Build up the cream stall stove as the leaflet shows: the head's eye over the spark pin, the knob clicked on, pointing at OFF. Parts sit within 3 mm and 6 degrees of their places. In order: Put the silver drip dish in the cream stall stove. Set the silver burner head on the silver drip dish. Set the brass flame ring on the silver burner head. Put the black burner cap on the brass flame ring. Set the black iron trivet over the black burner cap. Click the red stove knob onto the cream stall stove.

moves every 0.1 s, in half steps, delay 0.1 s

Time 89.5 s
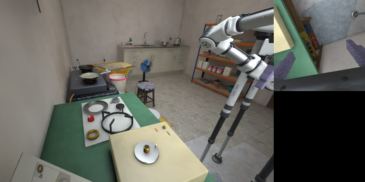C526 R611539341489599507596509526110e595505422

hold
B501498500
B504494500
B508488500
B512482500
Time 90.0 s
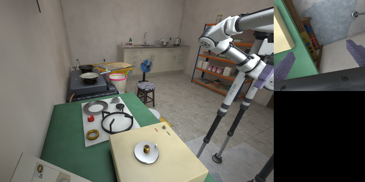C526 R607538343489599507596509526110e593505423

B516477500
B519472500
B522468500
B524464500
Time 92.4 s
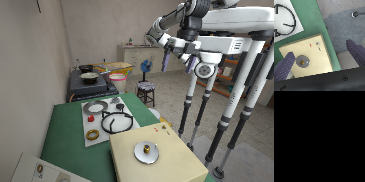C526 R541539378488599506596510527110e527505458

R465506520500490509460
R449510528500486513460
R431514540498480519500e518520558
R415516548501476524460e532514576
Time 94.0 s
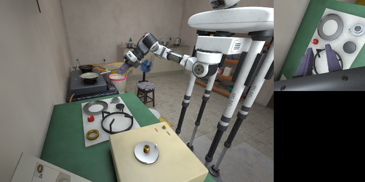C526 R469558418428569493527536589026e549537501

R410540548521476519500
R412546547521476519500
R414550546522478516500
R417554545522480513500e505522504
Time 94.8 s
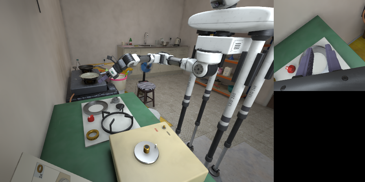C526 R437583436420559491494508600026e551550503

R467572515515488503500
R484560508510492502500
R495544503505496502500
R497528499504498500500
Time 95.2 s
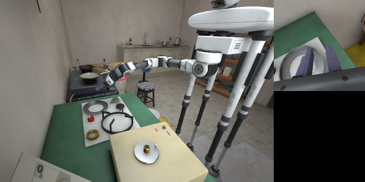C526 R433593438419559490489501599026e550555502

R497512499
hold
hold
hold
R499510498
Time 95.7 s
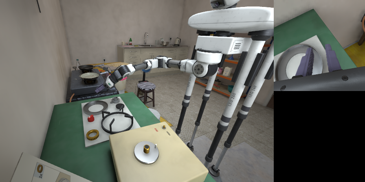C526 R433595438420559491488500599026e549556502

R498522496
R495540494
R492552493
R495556494
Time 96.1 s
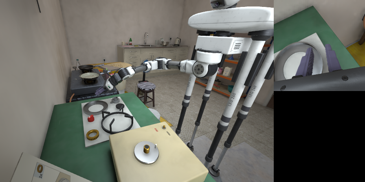C526 R432602437420559491488500599026e548561500

R495550496
R495540496
R496530497
R500524500
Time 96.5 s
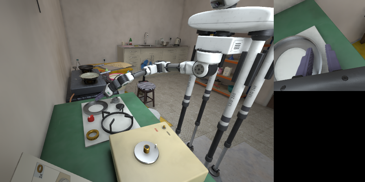C526 R431612436420559491488500599026e548566498

R500516500
R500508500
hold
hold
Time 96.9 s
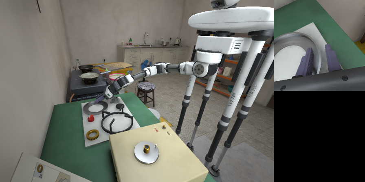C526 R431614436420559491488500599026e548568498

R500500500500500500474
hold
hold
hold
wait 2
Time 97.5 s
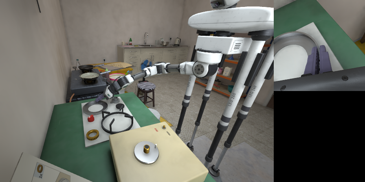C526 R431614436420559491488500599004e548568498

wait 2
R500490500
R500476500
R501456497500498500500
R504438494500496500500
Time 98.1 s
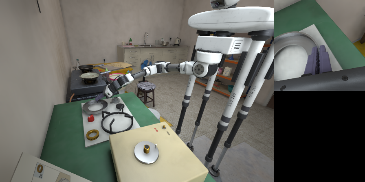C526 R431609436420559491488499599004e548564499

R512420480500494500500
R524410463500492500500
R539418444500490500500
R549432430500490500500
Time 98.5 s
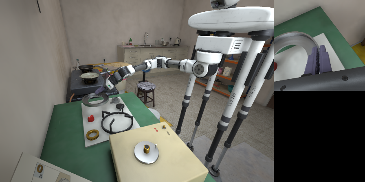C526 R437590427421559486482499598004e547553500

R557448422500490500500
R560462415500490500500
R563474412500488500500
R566484410499488498500
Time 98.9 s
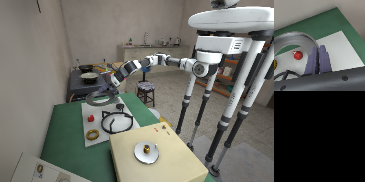C526 R450582409422559480474499596004e544549498

R565492408499488498500
R565494408498488501500
R565498408498488501500
R567500407500488500500
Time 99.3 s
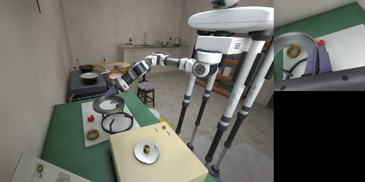C526 R464581389424559473466499594004e538549492

R567500407500488500500
R565500408500488500500
R566502410499488498500
R566502410499488498500
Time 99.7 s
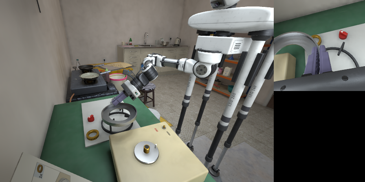C526 R478582370427559466458499591004e528549481

R566504410500490500500
R566506410500490500500
R565510411500490500500
R563514416499492498500
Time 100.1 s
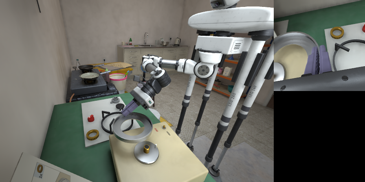C526 R492583351429559462452499587004e519549465

R552516431497494499500
R539518449498494501500
R524518468
R512516485500498500500
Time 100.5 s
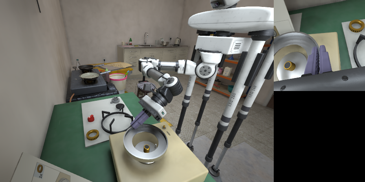C526 R499587341430558459449499586004e515552452

R504510494
R501504497
hold
hold
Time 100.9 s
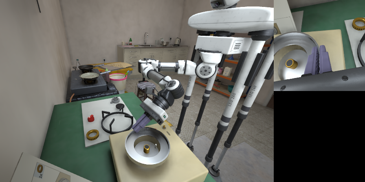C526 R500588340430559459449499586004e514553451

hold
R500502500
R500506500
R500510500
R498512501
R498510501
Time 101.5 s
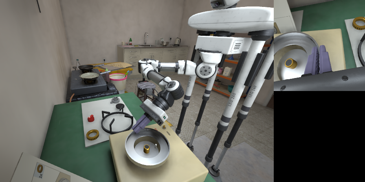C526 R500590340430559459449499586004e515554451

R500510500
R500510500
R499510498
R500510500
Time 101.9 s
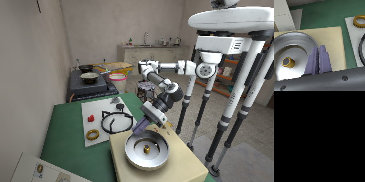C526 R499592340430558459449499586004e515555451

R500510500
R500510500
R500510500
R500510500
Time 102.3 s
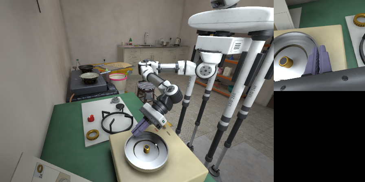C526 R499595340430558459449499586004e515556451

R500510500
R500510500
R500508500
R500504500
